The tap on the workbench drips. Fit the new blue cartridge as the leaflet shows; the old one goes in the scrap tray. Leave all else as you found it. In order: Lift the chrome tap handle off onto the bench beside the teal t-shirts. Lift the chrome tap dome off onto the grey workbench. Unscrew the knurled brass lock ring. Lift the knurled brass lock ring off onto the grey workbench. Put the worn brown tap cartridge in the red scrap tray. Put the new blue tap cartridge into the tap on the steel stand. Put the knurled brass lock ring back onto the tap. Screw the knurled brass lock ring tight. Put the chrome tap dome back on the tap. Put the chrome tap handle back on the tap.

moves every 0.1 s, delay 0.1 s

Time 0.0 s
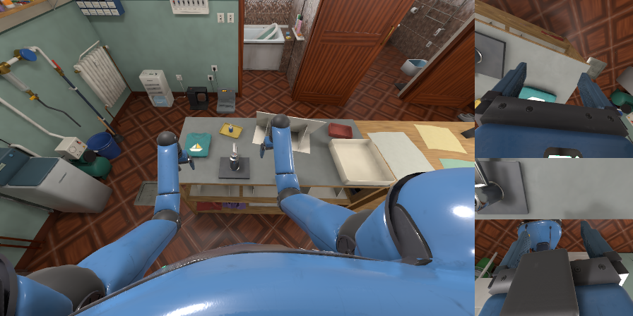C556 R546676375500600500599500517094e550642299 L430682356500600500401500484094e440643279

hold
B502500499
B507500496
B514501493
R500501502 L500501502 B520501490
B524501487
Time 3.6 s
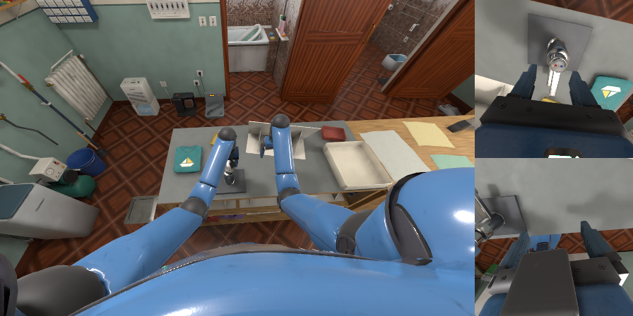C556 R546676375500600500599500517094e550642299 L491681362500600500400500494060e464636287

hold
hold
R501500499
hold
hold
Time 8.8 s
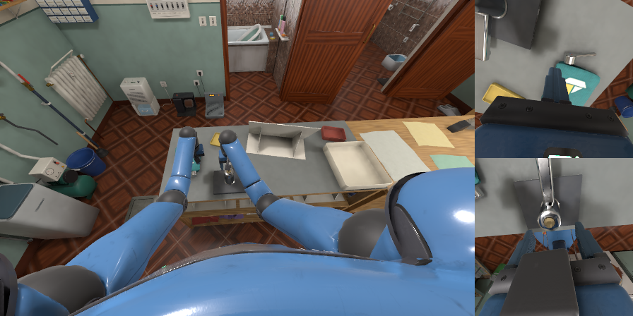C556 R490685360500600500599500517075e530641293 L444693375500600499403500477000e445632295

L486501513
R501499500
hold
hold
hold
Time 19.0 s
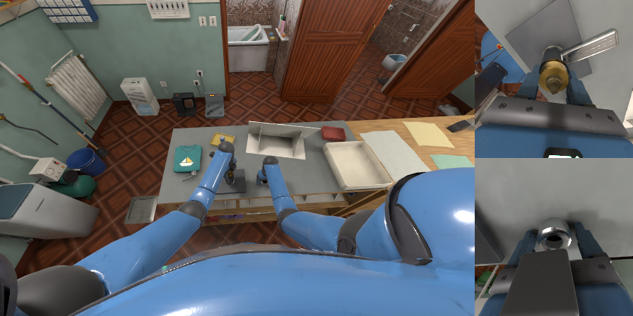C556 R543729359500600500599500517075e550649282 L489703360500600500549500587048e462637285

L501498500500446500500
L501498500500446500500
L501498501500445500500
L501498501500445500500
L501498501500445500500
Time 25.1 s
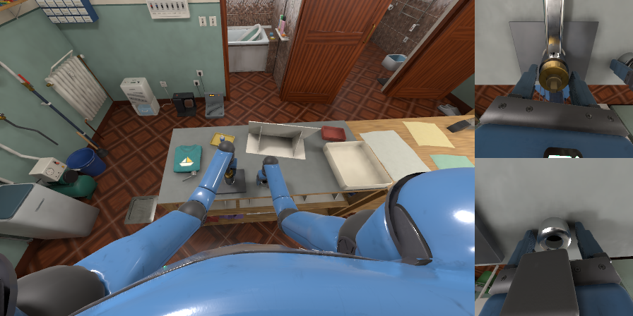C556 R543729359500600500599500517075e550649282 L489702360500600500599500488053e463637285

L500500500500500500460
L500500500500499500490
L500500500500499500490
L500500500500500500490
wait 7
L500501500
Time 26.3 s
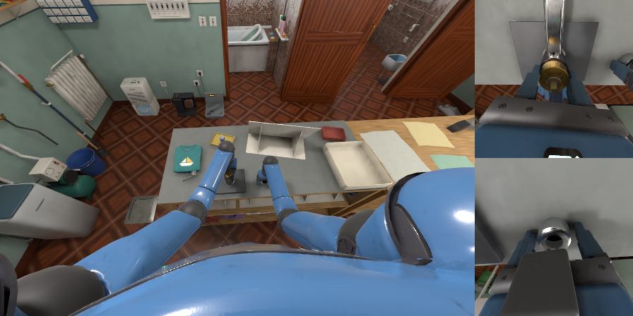C556 R543729359500600500599500517075e550649282 L489702361500600500599500489048e463637285

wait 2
L500501500500477500500
L500501500500454500500
L500501500500446500500
L500501500500445500500
L500501500500444500500
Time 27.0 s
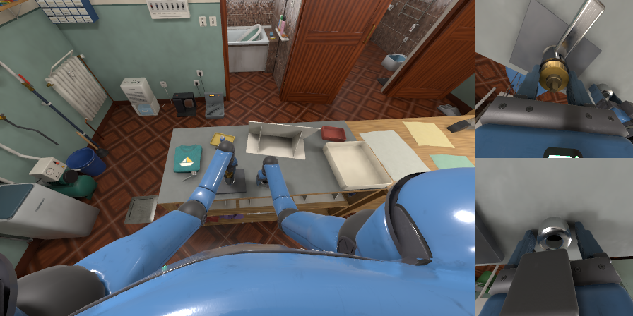C556 R543729359500600500599500517075e550649282 L489702361500600500580500560048e463637285

L500501500500445500500
L500501500500445500500
L500501500500445500500
L501501500500445500500
L501501500500445500500
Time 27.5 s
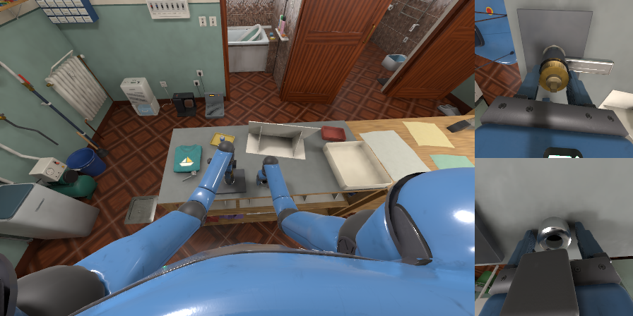C556 R543729359500600500599500517075e550649282 L489702360500600500499500600048e462637285

L501501501500445500500
L500501501500445500500
L500501501500445500500
L500501501500445500500
L500501501500445500500
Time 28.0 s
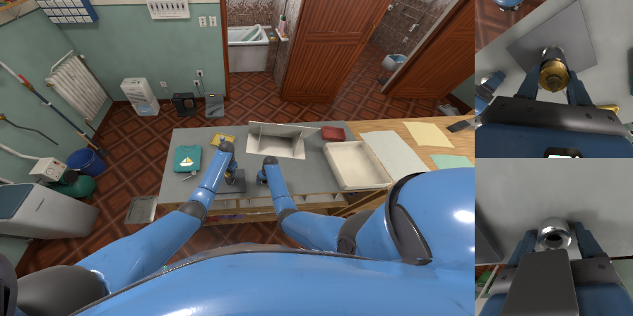C556 R543729359500600500599500517075e550649283 L489702361500600500413500549048e462637285

L500501501500445500500
L500501501500445500500
L500501501500445500500
L500501501500445500500
L500501501500445500500
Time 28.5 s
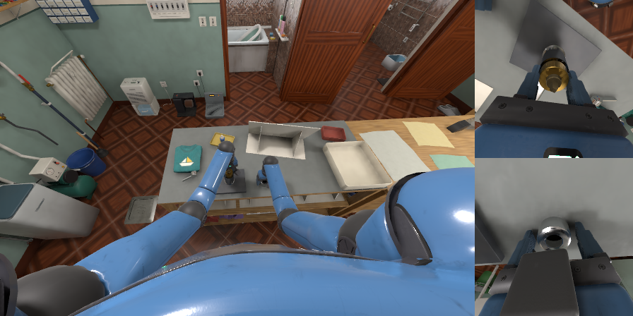C556 R543729359500600500599500517075e550649283 L489702360500600500414500450048e463637285

L500501501500445500500
L500501501500445500500
L500501501500445500500
L500501501500445500500
L500501501500445500500
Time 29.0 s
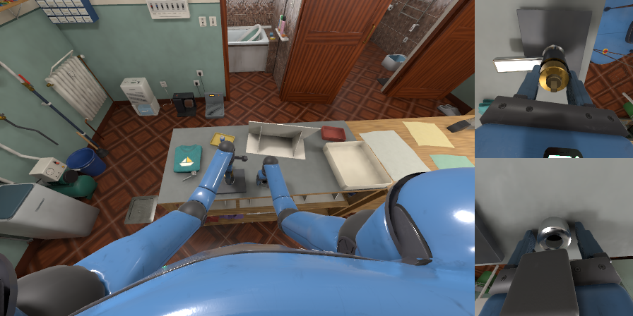C556 R543729359500600500599500517075e550649283 L489702361500600500500500400048e463637285

L500501500500445500500
L500501500500445500500
L500501500500448500510
L500501500500468500500
L500501500500489500500
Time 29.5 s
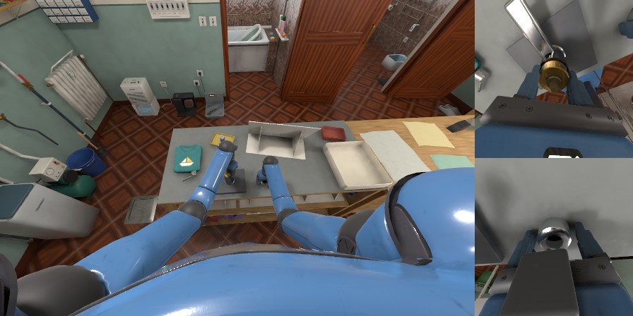C556 R543729359500600500599500517075e550649282 L489702360500600500583500445048e463637285

hold
L500500500500504500500
L500499500500523500500
L500499500500544500500
L500499500500553500500
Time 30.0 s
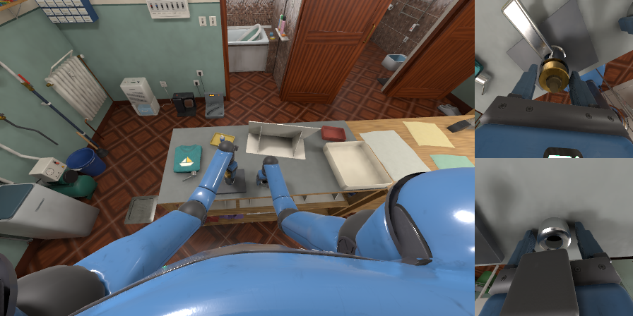C556 R543729359500600500599500517075e550649282 L489702360500600500570500429058e463637285

L500500500500555500500
L500500500500555500500
L500500500500554500500
L500500499500554500500
L500500499500555500500
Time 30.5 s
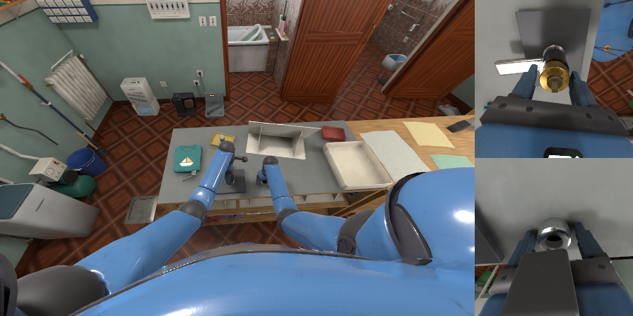C556 R543729359500600500599500517075e550649282 L489702360500600500464500407058e463637285

L500499500500555500500
L500499500500554500500
L499500500500555500500
L499500500500555500500
L500500500500554500500
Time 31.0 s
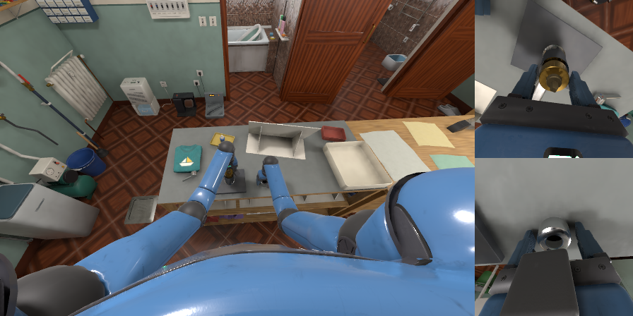C556 R543729359500600500599500517075e550649282 L489702360500600500403500474058e463637285

L500500500500554500500
L500500500500555500500
L500499500500555500500
L500499499500554500500
L500500499500554501500
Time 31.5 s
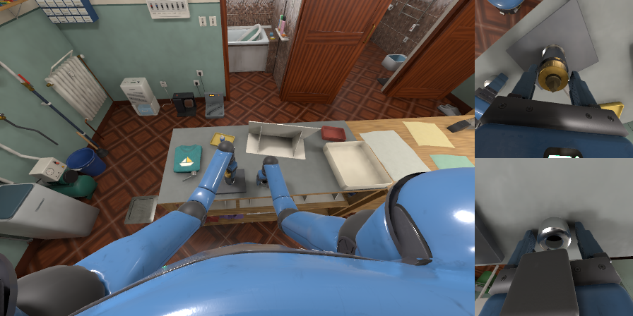C556 R543729359500600500599500517075e550649282 L489702361500600500429500570058e462637285

L500500500500555501500
L501499500500555500500
L500500500500555500500
L500500499500555500500
L500499500500554500500
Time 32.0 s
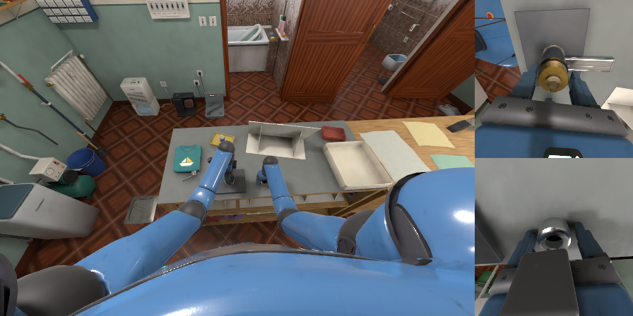C556 R543729359500600500599500517075e550649282 L489702360500600500526500597058e463637285

L500500500500554500500
L500500500500555500500
L500500500500555500500
L500499500500554500500
L500499499500551500500
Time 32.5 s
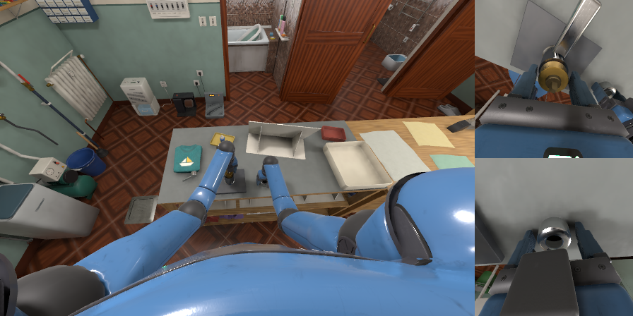C556 R543729359500600500599500517075e550649282 L489702361500600500599500517058e463637285

L500500499500532500500
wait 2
L500499500500500500460
L500499500500500500460
L500500500500500500460
L500500500
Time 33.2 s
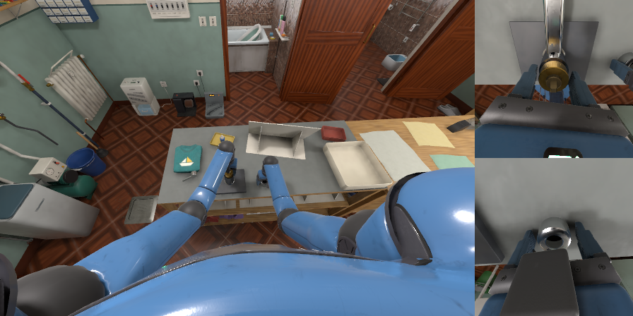C556 R543729359500600500599500517075e550649282 L489702360500600500599500488058e463637285

hold
L500499500500500500460
L500499500500500500490
L500499500500500500490
L500499500500500500490
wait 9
L500498500500476500500
L500498500501453500500
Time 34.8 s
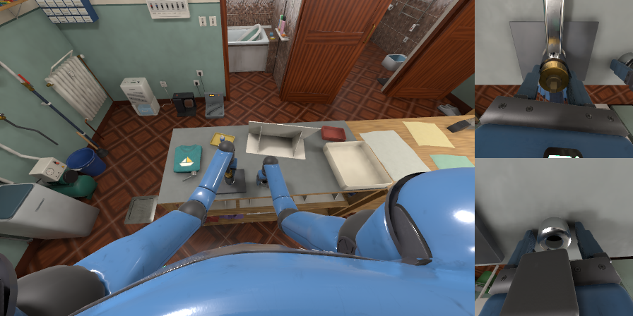C556 R543729359500600500599500517075e550649282 L489702360500600500599500488048e463637285

L500498500501446500500
L500498500500446500500
L500498500500445500500
L500498500501445500500
L500498500500446500500
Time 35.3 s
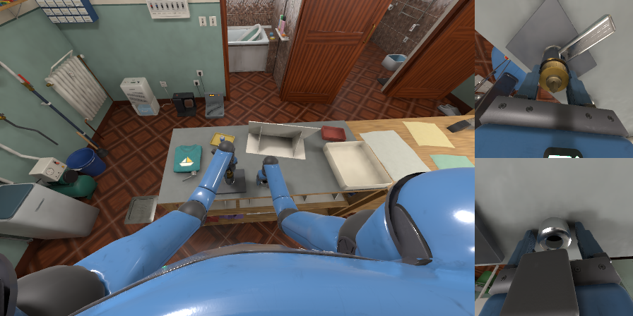C556 R543729359500600500599500517075e550649282 L489702360500600500565500576048e463637285

L501498500500446500500
L501498500500445500500
L501498500500445500500
L500498501500445500500
L500498501500445500500
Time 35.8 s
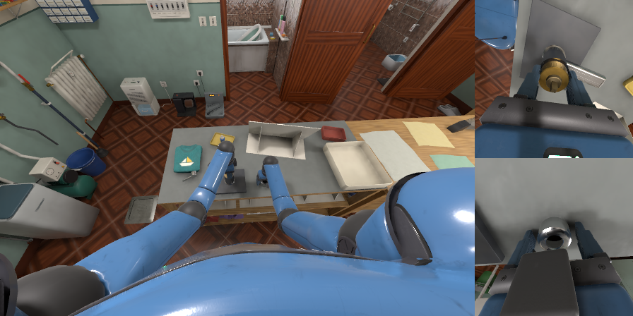C556 R543729359500600500599500517075e550649282 L489702360500600500468500595048e463637285

L500498501500446500500
L500498501500445500500
L500498501500445500500
L500498501500445500500
L500498501500445500500
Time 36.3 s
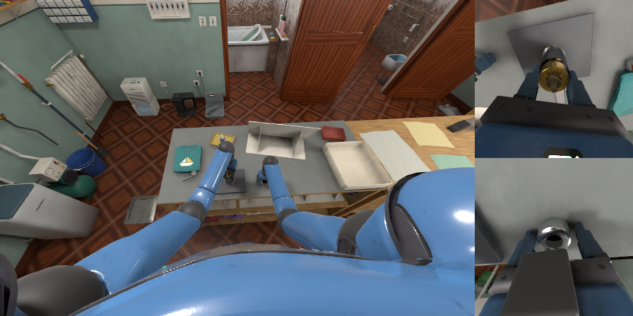C556 R543729359500600500599500517075e550649282 L489702360500600500402500519048e462638285

L500498501500446500500
L500498501500446500500
L500498501500445500500
L500498501500445500500
L500498501500445500500
